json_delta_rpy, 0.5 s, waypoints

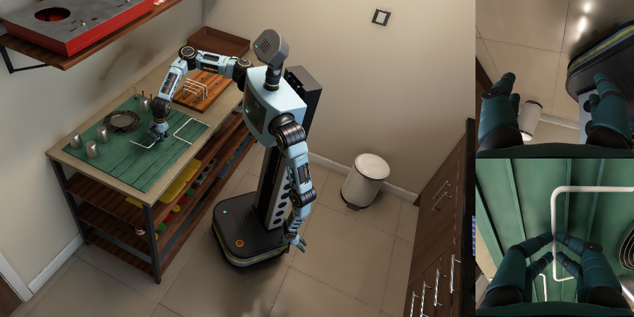R 501 -226 900, 9 -11 -99, 62 -77 14, 0, tips 19 -8 130, 19 8 131, -19 8 131, -19 -8 131. L -63 328 450, -31 -5 -95, 70 -68 -19, 112, tips 19 66 131, 19 -66 131, -19 -66 131, -19 66 131. Base. Camera 754 1070 2128, -34 -61 -72, -91 39 10

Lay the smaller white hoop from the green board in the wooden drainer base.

{"right": {"position": {"x": 0.2, "y": -0.3, "z": 61.7}, "thumb": {"thumb_x": 0.0, "thumb_y": 10.2, "thumb_z": -4.7}, "index": {"index_x": 0.0, "index_y": -17.6, "index_z": -9.0}, "middle": {"middle_x": 0.0, "middle_y": -17.6, "middle_z": -9.1}, "ring": {"ring_x": 0.0, "ring_y": 17.0, "ring_z": -8.4}}, "left": {"position": {"x": -0.2, "y": 0.0, "z": 0.0}}}
